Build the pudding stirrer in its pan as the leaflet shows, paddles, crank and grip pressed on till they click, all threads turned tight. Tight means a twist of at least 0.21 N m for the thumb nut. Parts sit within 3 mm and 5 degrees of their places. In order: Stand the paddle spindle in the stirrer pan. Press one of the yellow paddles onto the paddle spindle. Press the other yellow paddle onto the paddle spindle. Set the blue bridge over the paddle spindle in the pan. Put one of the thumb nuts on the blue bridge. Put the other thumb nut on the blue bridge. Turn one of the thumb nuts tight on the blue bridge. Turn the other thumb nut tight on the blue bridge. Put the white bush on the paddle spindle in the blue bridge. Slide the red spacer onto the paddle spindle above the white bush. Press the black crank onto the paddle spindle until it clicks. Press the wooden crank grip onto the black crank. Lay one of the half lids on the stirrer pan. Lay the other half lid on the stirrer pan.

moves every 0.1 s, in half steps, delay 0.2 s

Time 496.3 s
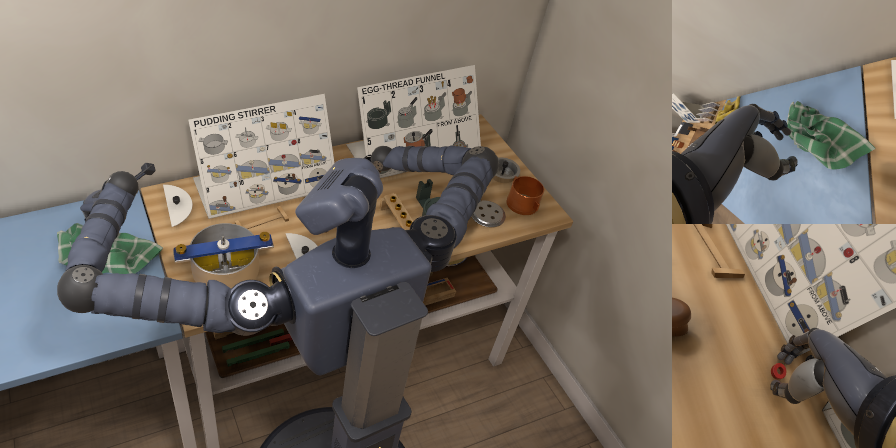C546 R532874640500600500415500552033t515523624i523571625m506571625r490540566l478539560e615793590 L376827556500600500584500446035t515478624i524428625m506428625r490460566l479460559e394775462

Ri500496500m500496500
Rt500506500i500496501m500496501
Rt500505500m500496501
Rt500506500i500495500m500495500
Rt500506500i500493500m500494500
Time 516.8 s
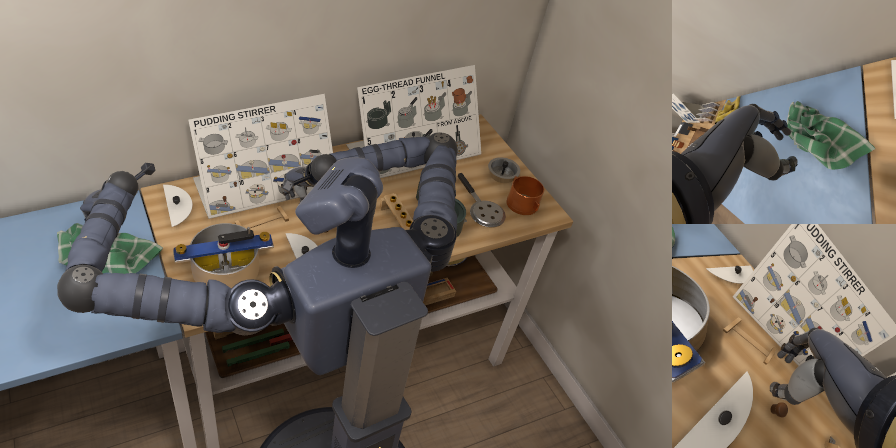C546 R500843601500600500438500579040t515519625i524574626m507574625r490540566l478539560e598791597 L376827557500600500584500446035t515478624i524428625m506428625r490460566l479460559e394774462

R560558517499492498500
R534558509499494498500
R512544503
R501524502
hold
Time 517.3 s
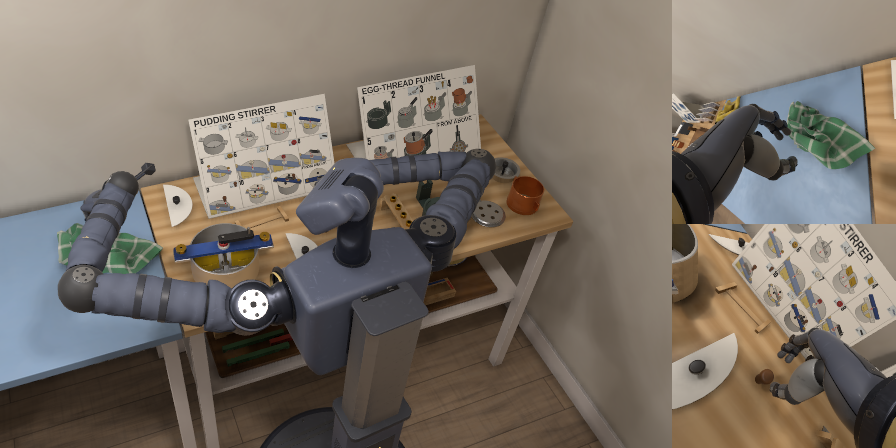C546 R517856605500600500431500572040t515519625i524574626m506574625r490540566l478539560e614797591 L376827557500600500584500446035t515478624i524428625m506428625r490460566l479460559e394775462

hold
hold
R500510500
R500522500
R501532502
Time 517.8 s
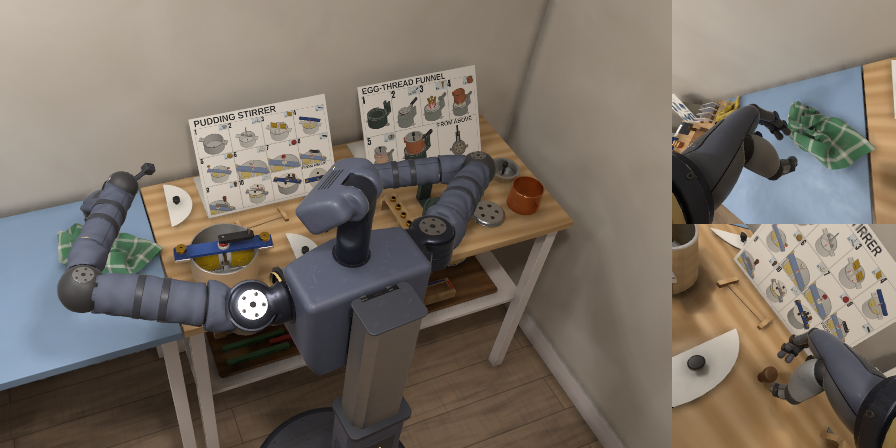C546 R516859605500600500431500572040t515519625i524574626m506574625r490540566l478539560e614798591 L376827556500600500584500446035t515478624i524428625m506428625r490460566l479460559e394775462

R503534500
R502530499
R500522500
R500512500
hold
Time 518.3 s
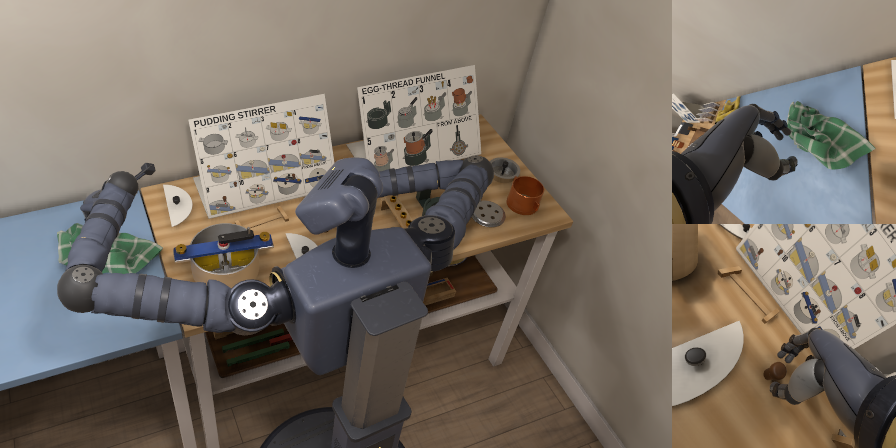C546 R517867606500600500431500572040t515519625i524574626m506574625r490540566l478539560e613801591 L376827557500600500584500446035t515478624i524428625m506428625r490460566l479460559e394775462

hold
Rt500507500i500495500m500496500
Ri500494500m500495500
Rt500507500i500494500
Rt500506500i500494500m500495500
Rt500505500i500494500m500495500
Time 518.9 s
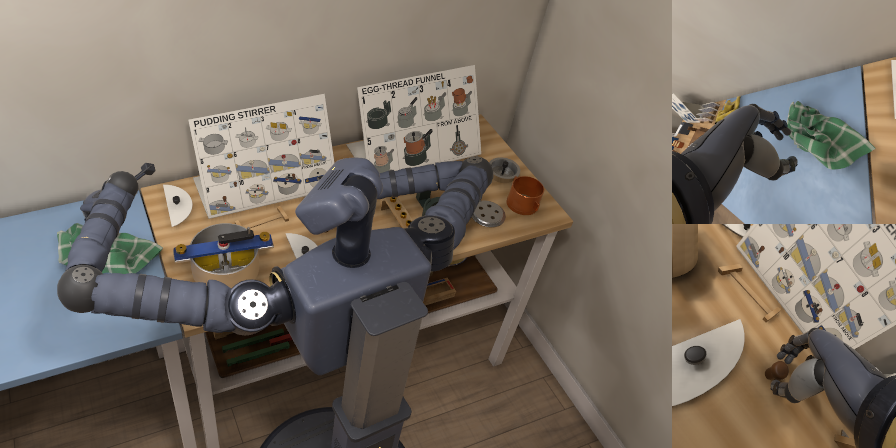C546 R517867606500600500431500572030t515525625i524569626m506570625r490540566l478539560e613802591 L376827557500600500584500446035t515478624i524428625m506428625r490460566l479460559e394775462

Rt500500499i499499499m500495500
Rt501502499i499497499m500499500
Rt501508498i499496499m500499499r500500499l500500499
Rt501513497i499494499m500498499r500500497l501500497
Rm500497499
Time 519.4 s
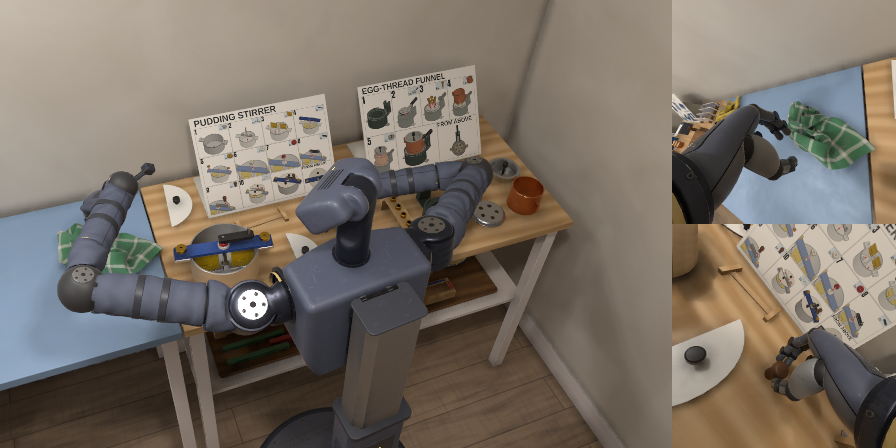C546 R517867606500600500431500572025t515526625i524566625m506566625r490540566l478539560e613802591 L376827557500600500584500446035t515478624i524428625m506428625r490460566l479460559e394775462

Rr500500497l501501497
Rt501510498i499493498r500500497l501501497
Rm500496498r500500497
hold
Rt502510498r500500497l500500498
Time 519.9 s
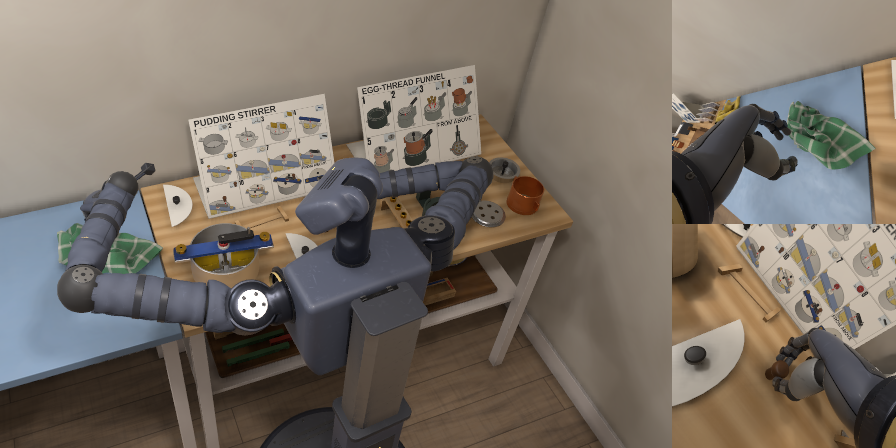C546 R517867606500600500431500572024t514528624i524566626m507567625r490540562l479540555e613802591 L376827557500600500584500446035t515478624i524428625m506428625r490460566l479460559e394775462

R499498498
R496482498
R489464496500498500500r499501498l500501498e496482505
R470452487501494502500e480478513
R449446475501492502500e461476521
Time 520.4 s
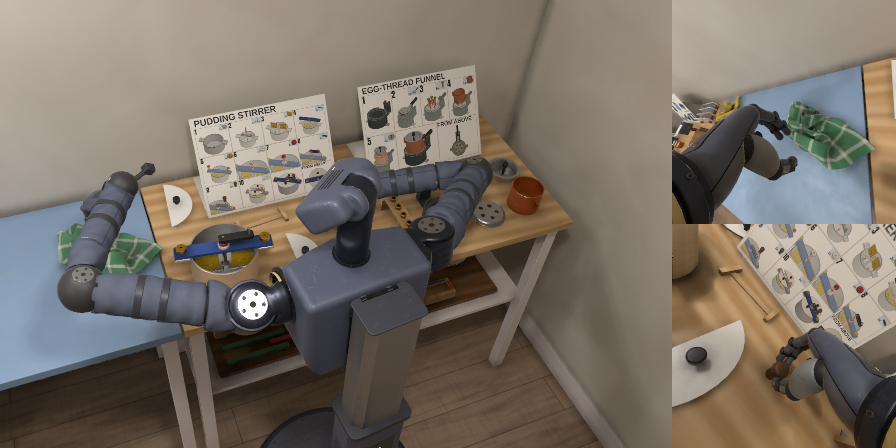C546 R516865605500600500431500572023t514527625i524566625m507566625r491540559l479540553e613800591 L376827557500600500584500446035t515478624i524428625m506428625r490460566l479460559e394775462

R435444469500490500500i500494499r500501499l500501499
R427448465500488500500
R426450460500486500500
R428448456500486500500r500502499
R429446455501488502500e425470516 Le500502500
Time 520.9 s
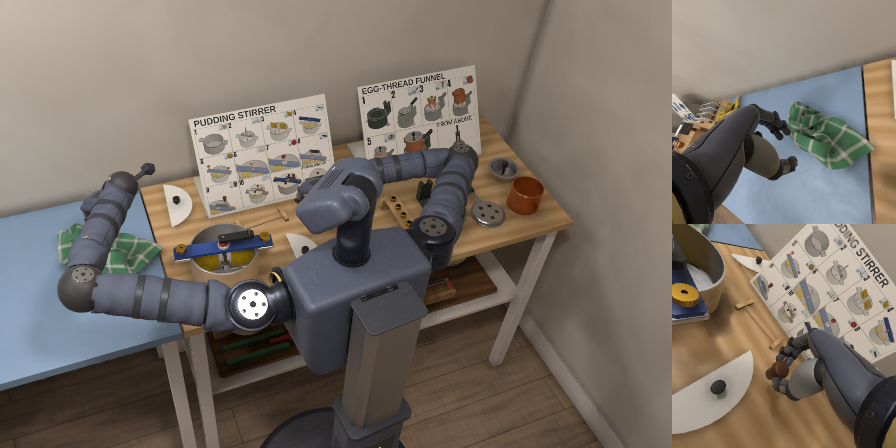C546 R500850598499600501424499565023t514528625i525566626m507566625r490541557l478541551e597794598 L376827557500600500584500446035t515478624i524428625m506428625r490460566l479460559e394775462

R431448451500488503500e426468510
R433448447500486503500e430470507
R436448448501486502500
R438448446501488502500
R440450443501488502500
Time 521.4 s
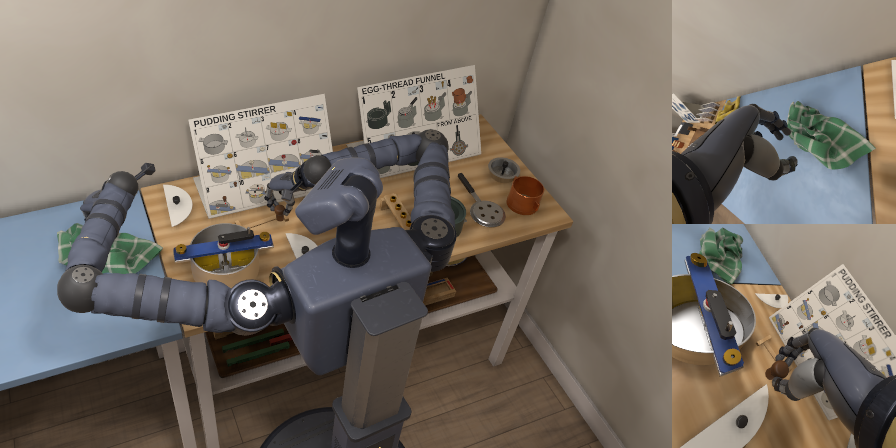C546 R481836584498600501417498555023t514528625i525566626m507566625r490543556l478542551e576786600 L376827557500600500584500446035t515478624i524428625m506428625r490460566l479460559e394775462

R444454442501486502500
R451468447498488501500e440472487
R468494467498492501500e461492491
R486518485e483508498
R498518497e496512501
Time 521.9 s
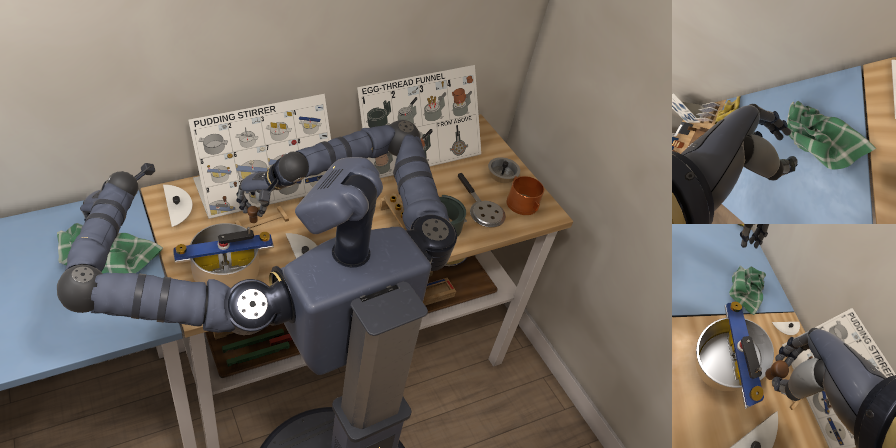C546 R465825569497600501411497545023t514528625i525566626m507566625r490543556l478542551e559780598 L376827556500600500584500446035t515478624i524428625m506428625r490460566l479460559e394775462

hold
hold
hold
R500506500500500503500
R502510499
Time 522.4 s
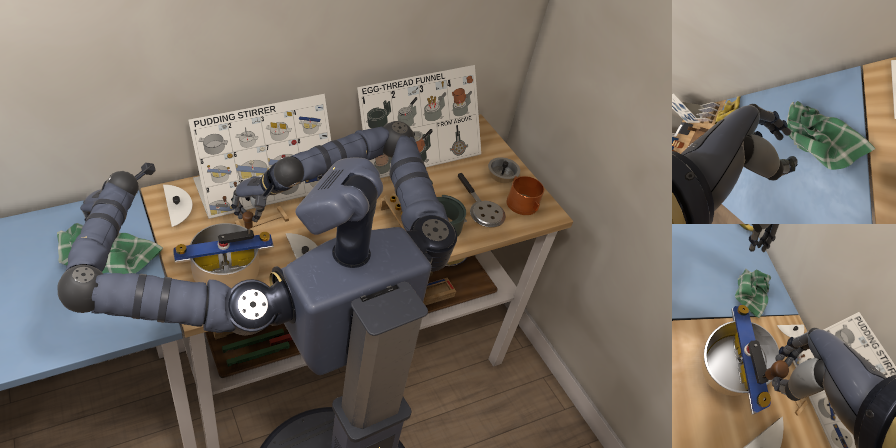C546 R464827568497600501411497545023t514528625i525566626m507566625r490543556l478542551e558782598 L376827557500600500584500446035t515478624i524428625m506428625r490460566l479460559e394775462

R503512500498500501500
R501510502
R500506500
hold
hold
